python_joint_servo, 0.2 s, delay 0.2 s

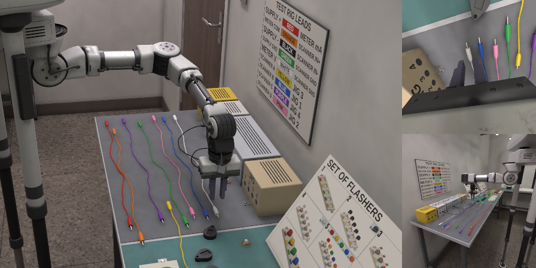R joints 9 89 101 92 -88 -79 10, 553 -444 65, 0 0 -100, -93 37 0, 19. Torso joints 673. Base. Camera -253 -1430 946, 53 71 -47, 82 -58 5
arm.servo_j([0.155, 1.551, 1.763, 1.613, -1.544, -1.376, 0.176])
arm.gripper.move(0.019)
torso.move(0.673)
base.move(0.000, 0.000, 0.000)

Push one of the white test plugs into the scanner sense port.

arm.servo_j([0.170, 1.479, 1.824, 1.575, -1.473, -1.308, 0.180])
torso.move(0.677)
